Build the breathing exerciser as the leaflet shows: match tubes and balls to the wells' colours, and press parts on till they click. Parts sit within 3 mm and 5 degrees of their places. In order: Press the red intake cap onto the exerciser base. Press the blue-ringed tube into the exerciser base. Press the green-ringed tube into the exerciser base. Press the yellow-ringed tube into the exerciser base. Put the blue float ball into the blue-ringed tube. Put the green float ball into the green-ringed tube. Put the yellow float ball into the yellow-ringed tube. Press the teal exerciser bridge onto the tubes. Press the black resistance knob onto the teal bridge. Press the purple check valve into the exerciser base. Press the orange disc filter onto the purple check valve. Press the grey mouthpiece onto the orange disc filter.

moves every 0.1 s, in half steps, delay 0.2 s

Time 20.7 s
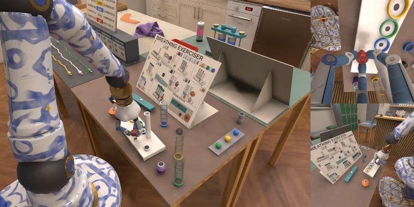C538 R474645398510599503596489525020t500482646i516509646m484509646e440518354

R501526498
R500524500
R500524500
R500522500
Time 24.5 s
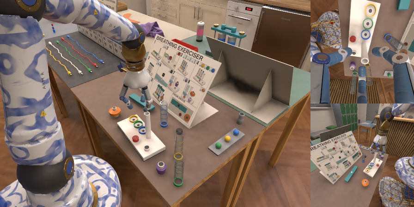C538 R484617406501600500598499522048t500468647i528516647m472516647e442515345

R571524565
R560528556
R541528538
R521526519
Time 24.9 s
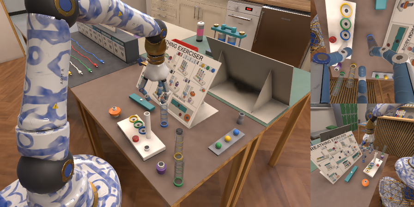C538 R499621420499600499598501522048t500468647i528516647m472516647e449523363

R508516507
hold
hold
hold
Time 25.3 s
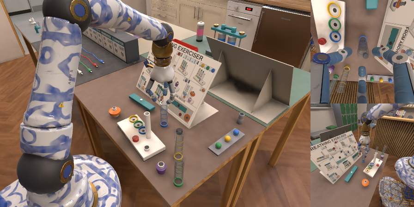C538 R503625424500600500598500522048t500468647i528516647m472516647e453528370

R505516499t500502500i498499499m502499499
R508532498t500504499i494496498m506497498
R505538499t500502500i497498500m503499500
R501534498t500502499i497499499m502499499
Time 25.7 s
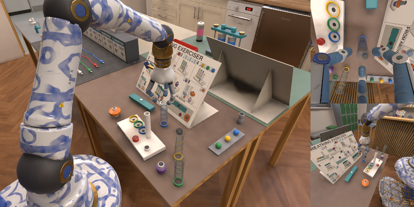C538 R504627424500600500598500522046t500469647i527515647m473515647e453528370

R500520500t500505498i494497498m505497498e497508512
R500508500t500501500i499500500m501500500
Rt500502500i496498499m504498499
Rt500499501i501500501m499501501
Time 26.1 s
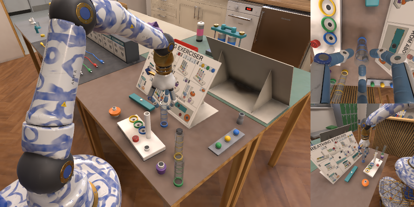C538 R505633424500600500598500522035t500473645i521512645m478513645e454530373

R500498500t500503501i498498501m502499501
Rt500503501i498499501
Rt500504501i497498501m503498501
Rt500505500i496498500m504498500
Rt500506500i496498500m504497500
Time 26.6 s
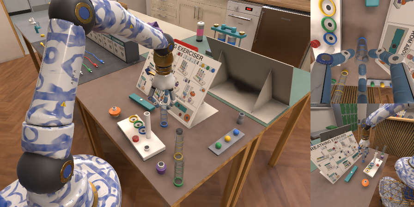C538 R504633424500600500598500522032t500475647i520511646m479512646e453530373

Rt500506500i498499500m500499500
Rt500503498i496497498m504497498
Rt500505497i492495496m508495496
hold
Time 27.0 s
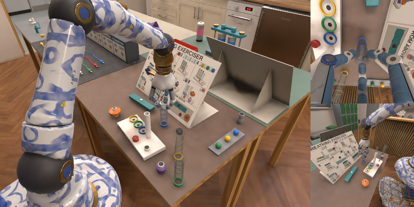C538 R504633424500600500598500522027t500479648i518511647m481511647e453530373

hold
Rm507496497
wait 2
R500482500500498500500t500509496i489493494m512494494
R497464498500492500500t500514493i482489490m518490490
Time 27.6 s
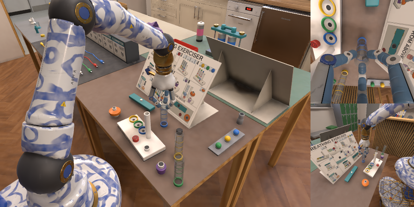C538 R504633424500600500598500522025t500479647i517510647m482511646e453530373

R485454489500478500500t500515493i481489489m519490489
R473452482500462500500
R460446477500450500500
R450442471498442499500m518490490
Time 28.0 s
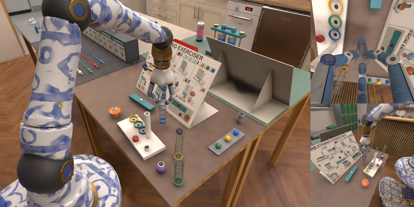C538 R502626423500600500595500532024t500480646i516510646m483511646e452528370

R440450467497438501500
R438466464499440502500
R442490464499444502500
R451512464497450501500
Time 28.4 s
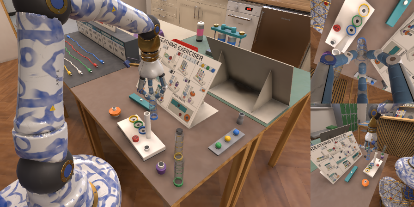C538 R491615417501600500573499568024t500480646i516510646m483511646e447520358

R467524474497464501500
R483526485499478502500
R494518494
R498508499500498500500
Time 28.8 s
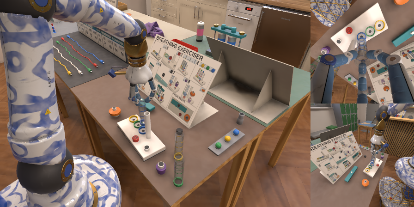C538 R483618410500600500548500588024t500480646i516510646m483511646e444516349

hold
hold
R500510500501500503500
R502524501501500505500t500515493i480489488m519489490
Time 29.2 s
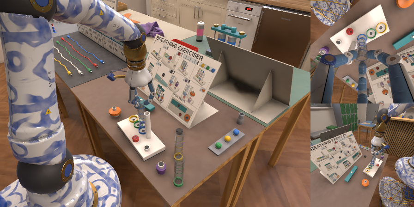C538 R482619410500600500546500589024t500480646i516510646m483511646e444516349

R503528499
R501526498
R498522499m520489489
R500524500
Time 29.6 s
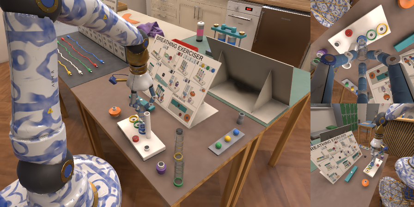C538 R482624410498600501546500589024t500480646i516510646m482510646e446517351

R500524500
R500522500
R500522500
R500518500499500502500
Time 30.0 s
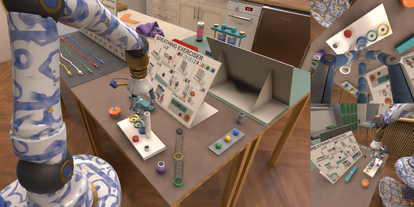C538 R482627410498600501546500589023t500480646i516510646m483510645e446518353

hold
hold
R500508500t500511495i485491493m514492494
R500498500t500509497i489493496m511494496
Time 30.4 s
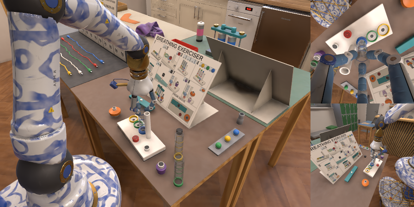C538 R482628410498600501546500589023t500480646i516509645m483510645e446518354

R500494500t500507498i491495497m508495497
R500494500t500506498i493496497m507496498
R500494500t500505498i494497497m506497498
Rt500504498i495497498m505497498
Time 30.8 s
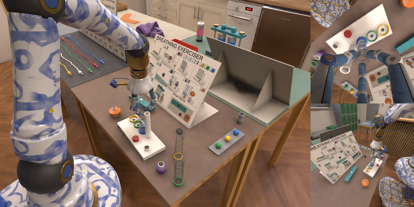C538 R482627410497600501546500589025t500479647i517510646m482510646e446518353

Rm505498498
Rt500503498i496498498m504498498
Rt500503499i497498499m503499499
Rt500501500i499499500m501499500
Rt500499500i501500500m499500500
Rt500499500i501501500
Rt500498500i502501500m499501500
Rt500498500i502501500m498501500
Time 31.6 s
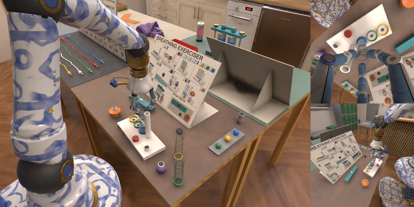C538 R482627410497600501546501589028t500477647i518510647m481511647e446518353

Rt500497500i503502500m497502500
Ri503502500
hold
hold
R500498500t500498500i502501500m498501500
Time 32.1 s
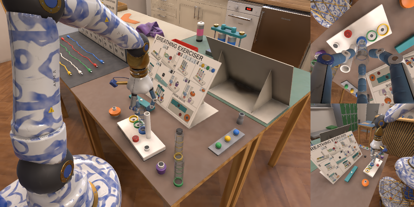C538 R482626410497600501546501589034t500474647i521512647m478512647e446518353

R500484500t500497500i503502500m497502500
R502470497t500499500i502501500m499501500
R510468483t500496500i504503500m496503500
R524472468m497502500
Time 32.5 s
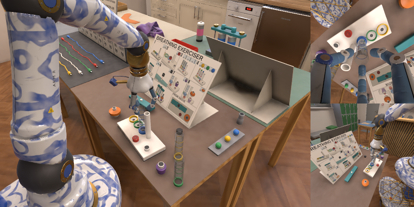C538 R482624410497600501546501589040t500472647i524514647m475514647e446518352

R538476448
R548476433
R553480422
R553488417
